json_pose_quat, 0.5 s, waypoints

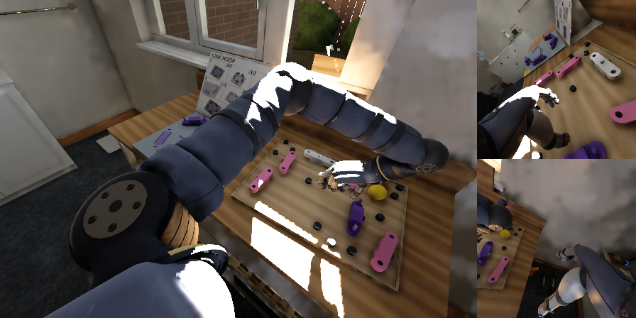R 500 -97 1061, 0 0 -100, 100 0 0, 96, tips 15 -12 123, 21 106 124, 4 106 125, -13 107 122, -28 104 102. L 547 208 814, 0 1 -100, 40 -92 -1, 62, tips 15 -8 124, 24 -85 125, 6 -85 125, -10 -40 66, -21 -39 60. Head 56 43. Camera 97 69 1283, 41 60 -69, 83 -56 0
{"right": {"position": [0.500, -0.097, 1.061], "rotation": [0.000, -0.707, -0.707, 0.001], "gripper": 0.096, "thumb": [0.015, -0.012, 0.123], "index": [0.021, 0.106, 0.124], "middle": [0.004, 0.106, 0.125], "ring": [-0.013, 0.107, 0.122], "little": [-0.028, 0.104, 0.102]}, "left": {"position": [0.547, 0.208, 0.814], "rotation": [0.003, -0.979, -0.205, 0.001], "gripper": 0.062, "thumb": [0.015, -0.008, 0.124], "index": [0.024, -0.085, 0.125], "middle": [0.006, -0.085, 0.125], "ring": [-0.010, -0.040, 0.066], "little": [-0.021, -0.039, 0.060]}, "head": [0.974, 0.754]}

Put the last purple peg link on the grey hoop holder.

{"right": {"rotation": [0.001, -0.707, -0.707, 0.000]}, "left": {"position": [0.560, 0.131, 0.793], "rotation": [0.000, -0.973, -0.230, 0.002], "thumb": [0.015, -0.007, 0.124], "middle": [0.006, -0.086, 0.125], "ring": [-0.010, -0.041, 0.066]}, "head": [0.971, 0.755]}
